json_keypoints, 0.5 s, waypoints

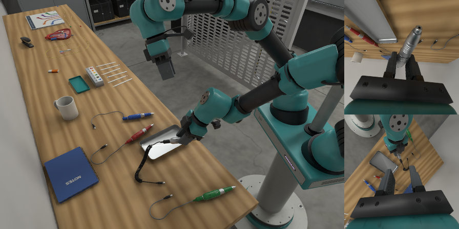R 666 9 387, -24 40 -88, 25 91 34, 36. L 629 74 144, 53 -4 -85, 1 100 -4, 23. Camera 759 630 783, -12 -73 -67, -98 18 -1
{"right": {"points": [695.1, -39.0, 493.1, 659.0, -16.3, 377.4, 672.8, 34.7, 396.8]}, "left": {"points": [564.8, 78.5, 245.3, 628.8, 95.8, 143.0, 628.5, 52.7, 144.6]}}

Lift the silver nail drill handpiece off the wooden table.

{"right": {"points": [694.9, -38.9, 493.2, 659.0, -16.2, 377.5, 672.8, 34.7, 396.8]}, "left": {"points": [530.8, 81.8, 389.7, 602.3, 68.5, 293.7, 597.9, 48.5, 295.4]}}
